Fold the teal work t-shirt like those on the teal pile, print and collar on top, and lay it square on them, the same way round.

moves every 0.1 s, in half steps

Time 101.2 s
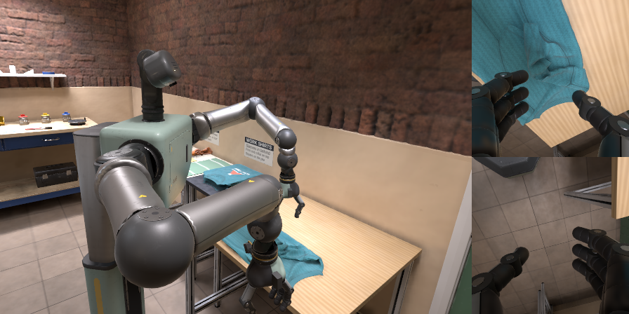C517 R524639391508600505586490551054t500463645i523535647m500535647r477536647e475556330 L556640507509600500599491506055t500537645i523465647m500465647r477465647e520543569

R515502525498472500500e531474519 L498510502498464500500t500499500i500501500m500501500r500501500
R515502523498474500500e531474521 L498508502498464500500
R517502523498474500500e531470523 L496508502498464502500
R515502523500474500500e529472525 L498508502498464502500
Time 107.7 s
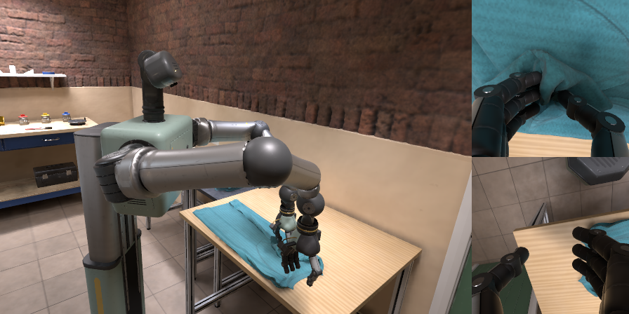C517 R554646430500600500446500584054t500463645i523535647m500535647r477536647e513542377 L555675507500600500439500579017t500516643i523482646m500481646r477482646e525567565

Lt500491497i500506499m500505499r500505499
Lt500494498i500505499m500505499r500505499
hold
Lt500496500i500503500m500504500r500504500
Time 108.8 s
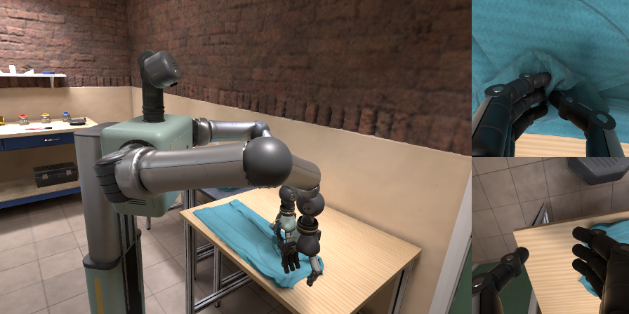C517 R554646430500600500446500584054t500463645i523535647m500535647r477536647e513542377 L555675507500600500439500579002t500507642i523492645m500487646r477492645e525567565

Lt500495499i500503500m500506499r500502500
L498494498502500498500t500495498i500503499e504494492
L494486496504500494500m500507498e504488492
L490478492508500488500t500494498r500502500e506486488
L484470487513500484500i500502500e511484480
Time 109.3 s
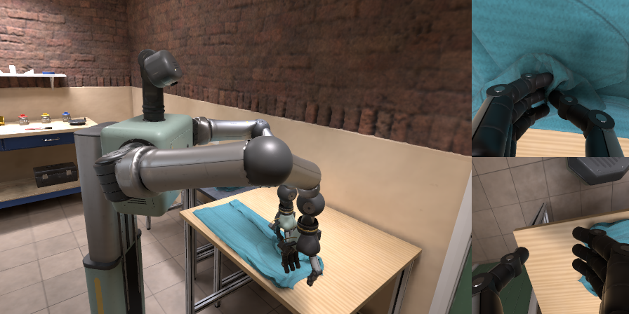C517 R554646430500600500446500584054t500463645i523535647m500535647r477536647e513542377 L554672506505600503439500579002t500506642i523494644m500487646r477493644e526565564

L479470483515500483500e517484469
L477474479517500479500t500494497i500503499m500508497e522482453
L475484477517500479500t500493497i500503499r500501499e527480435
L475492475517500479500e527472421
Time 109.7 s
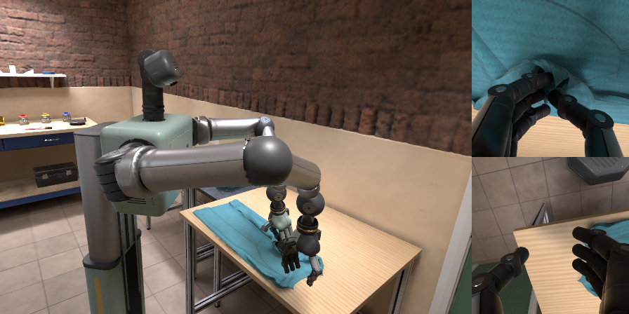C517 R554646430500600500446500584054t500463645i523535647m500535647r477536647e513542377 L550667503519597515439500579001t500506642i523494645m500487647r477495644e530561555

L473496477517500479500r500501500e526472409
L473496475517500479500e522476399
L469498475517500479500m500509497e519486383
L467502473517500479500e511490374
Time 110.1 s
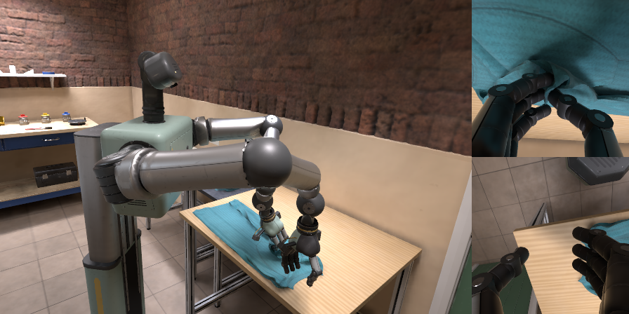C517 R554646430500600500446500584054t500463645i523535647m500535647r477536647e513542377 L545667498534590526439500579001t500506642i523495645m500487647r477495644e535556533

L467510473515500481500e499500362
L469518475515500483500e489512367
L475520477513500484500e483518383
L479520483508500488500e481520411
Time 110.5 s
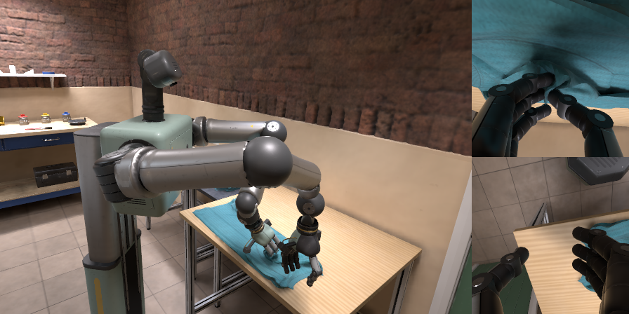C517 R554646430500600500446500584054t500463645i523535647m500535647r477536647e513542377 L539670493546581536439499579001t500506642i523495645m500487647r477496644e534557504

L484514489504500492500e486518447
L492506496502500496500e493508476
hold
hold
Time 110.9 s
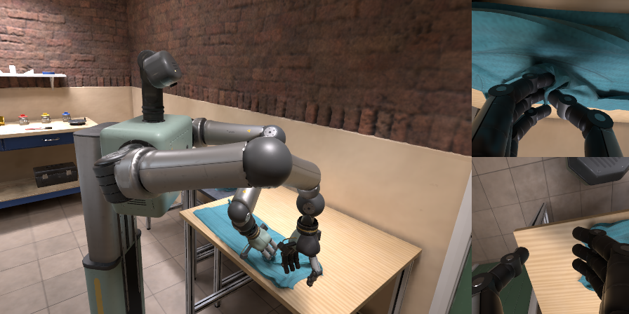C517 R554646430500600500446500584054t500463645i523535647m500535647r477536647e513542377 L538672491549579538439500579001t500506642i523495645m500487647r477496644e532559497

hold
hold
hold
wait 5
L504490506e502488508
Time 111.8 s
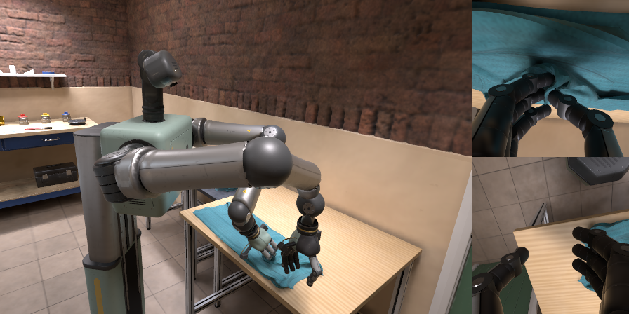C517 R554646430500600500446500584054t500463645i523535647m500535647r477536647e513542377 L538672491549579538439500579001t500506642i523495645m500487647r477496644e532559497

L510480512e502468510
L517470519498498502500e501448518
L523462523498498504500e503442534
L527460525498500504500e504448548
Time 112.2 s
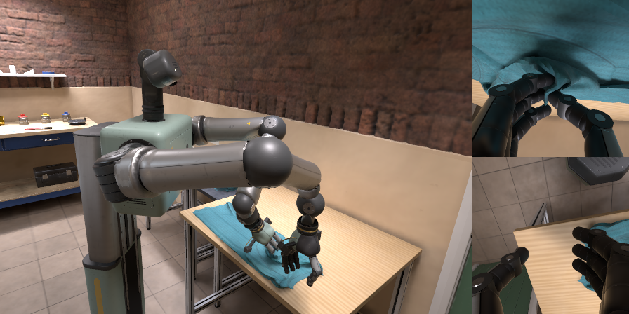C517 R554646430500600500446500584054t500463645i523535647m500535647r477536647e513542377 L541667495548580537439500579001t500506642i523495644m500487647r477496644e532550501

L529460527496500504500
L531460527
L531462527
L529464525
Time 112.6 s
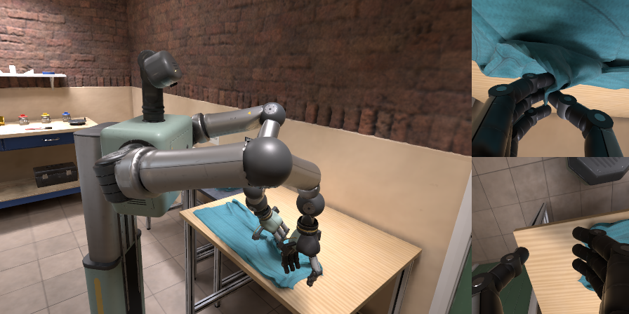C517 R554646430500600500446500584054t500463645i523535647m500535647r477536647e513542377 L548658500546581536439500579001t500506642i523495644m500487647r477496644e532540512

L531464525e498476550
L533466527e498484552
L535470529502500498500
L535474529502500496500
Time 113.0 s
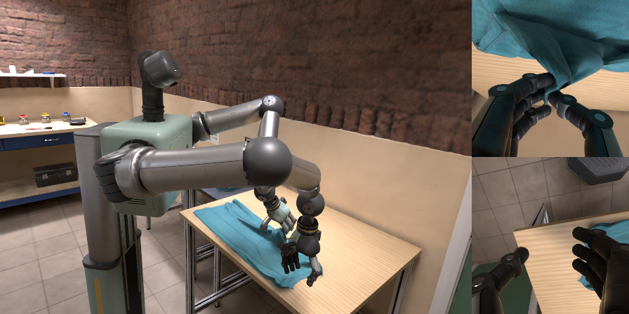C517 R554646430500600500446500584054t500463645i523535647m500535647r477536647e513542377 L556651506546581536439500579001t500506642i523495644m500487647r477496644e531535523

L535478529502500496500
L531484525504500496500
L521490519
L510492508
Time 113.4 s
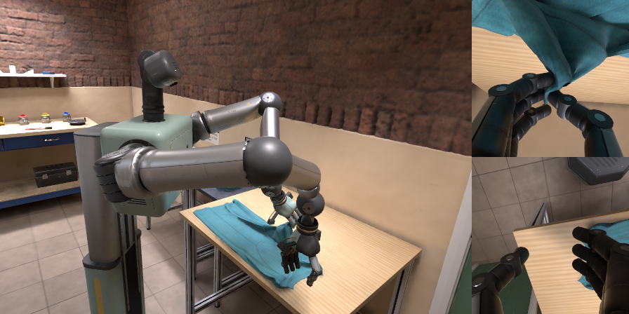C517 R554646430500600500446500584054t500463645i523535647m500535647r477536647e513542377 L563648512548579538439500579001t500506642i523495644m500487647r477496644e530533528

L500496502
hold
hold
hold
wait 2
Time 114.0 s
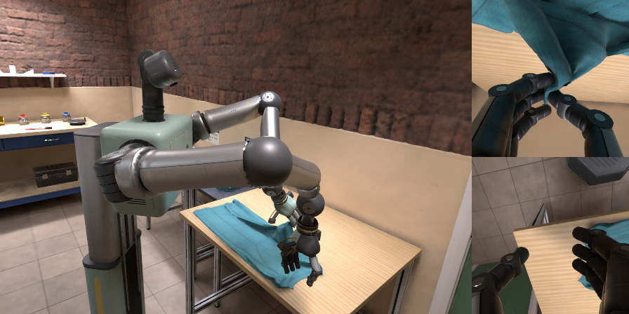C517 R554646430500600500446500584054t500463645i523535647m500535647r477536647e513542377 L563648512548579538439500579001t500506642i523495644m500487647r477496644e530533529

L502488504
L510476510
L517466517
L521462523
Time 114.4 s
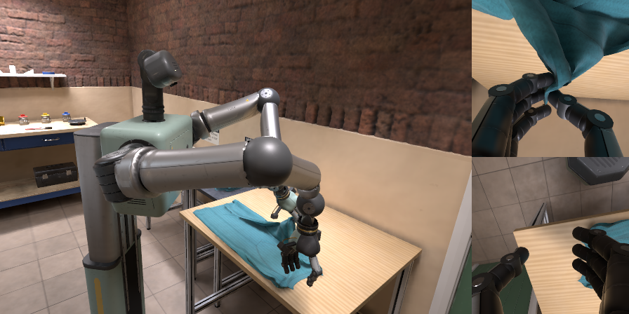C517 R554646430500600500446500584054t500463645i523535647m500535647r477536647e513542377 L566643514548579538439500579001t500506642i523495644m500487647r477496644e529530532

L527460529500500498500e483472535
L533464531e485478537
L535472531e490498548
L537480535e494514556
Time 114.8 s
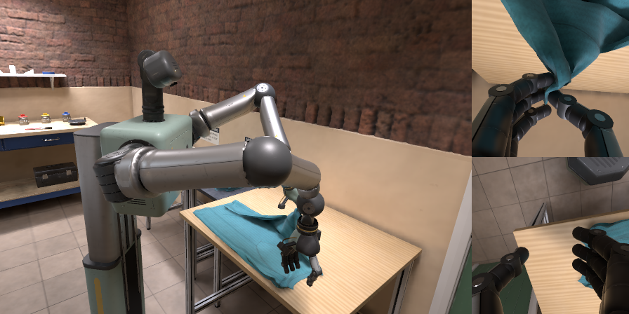C517 R554646430500600500446500584054t500463645i523535647m500535647r477536647e513542377 L574636521549579538439500579001t500506642i523495644m500487647r477496644e525526541

L539486538e494516548
L541488536e496518544
L533490527e499520536
L521494519e499518526
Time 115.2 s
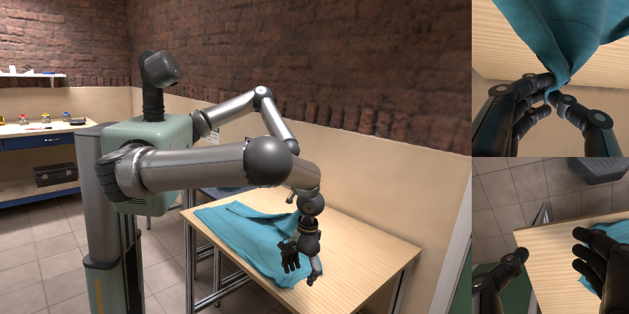C517 R554646430500600500446500584054t500463645i523535647m500535647r477536647e513542377 L582634528549579538439500579001t500506642i523495644m500487647r477496644e524529551

L510498508
L500498502
hold
hold
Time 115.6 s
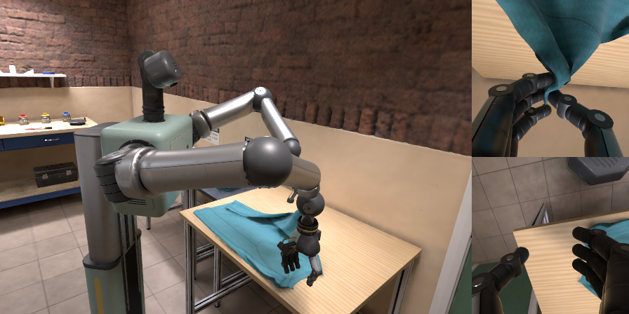C517 R554646430500600500446500584054t500463645i523535647m500535647r477536647e513542377 L583634529549579538439500579001t500506642i523495644m500487647r477496644e524530553

L498498500
hold
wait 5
L504508500
L512518502
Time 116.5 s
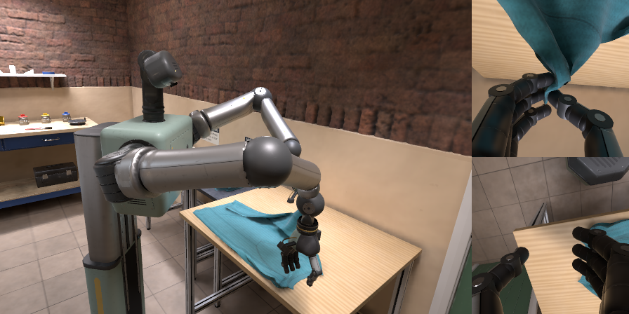C517 R554646430500600500446500584054t500463645i523535647m500535647r477536647e513542377 L584635529549579538439500579001t500506642i523495644m500487647r477496644e524531553

L518530505e514536503
L520540503e516550507
L512542494
L501536484
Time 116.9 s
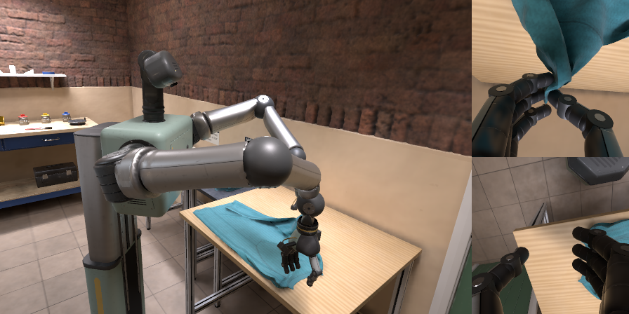C517 R554646430500600500446500584054t500463645i523535647m500535647r477536647e513542377 L588643530549579538438500579001t500506642i523495644m500487647r477496644e527539553

L479522471
L463508465500502498500
L456502460
L455504462502500498500
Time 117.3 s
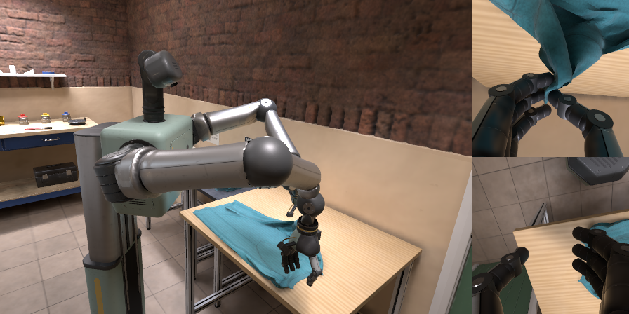C517 R554646430500600500446500584054t500463645i523535647m500535647r477536647e513542377 L582647523550578537439501579001t500506642i523495644m500487647r477496644e530541548

L455506464e512496450
L455508466e510494450
L455510466
L455514466500500498500
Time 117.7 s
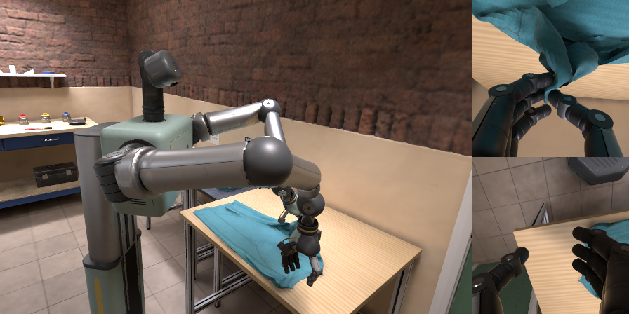C517 R554646430500600500446500584054t500463645i523535647m500535647r477536647e513542377 L572649515550578538439500579001t500506642i523495644m500487647r477496644e532541538

L457514468e508506446
L455516468502500500500e506502438
L457518468e505506436
L457522470502500498500e503508432
